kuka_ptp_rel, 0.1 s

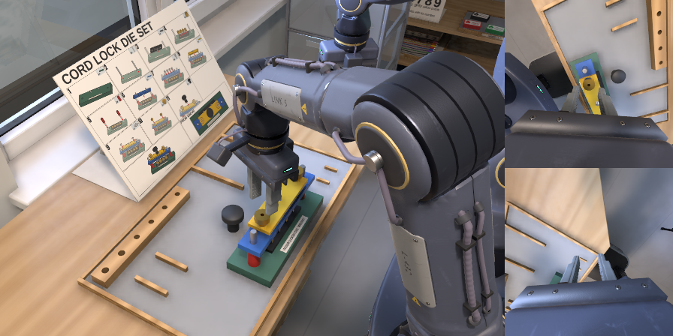R joints -22 9 -31 105 -17 65 52, 392 -307 161, 0 0 -100, -81 -59 0, 35. L joints -36 23 -7 101 -16 67 102, 396 59 166, 0 1 -100, 90 -44 0, 35. Torso joints 424. Base. Camera 147 561 740, 35 -65 -67, -88 -47 0

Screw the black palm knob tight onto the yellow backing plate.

L: PTP_REL {A1 0.09, A2 0.24, A3 -0.02, A4 0.20, A5 -0.04, A6 -0.45, A7 0.03}
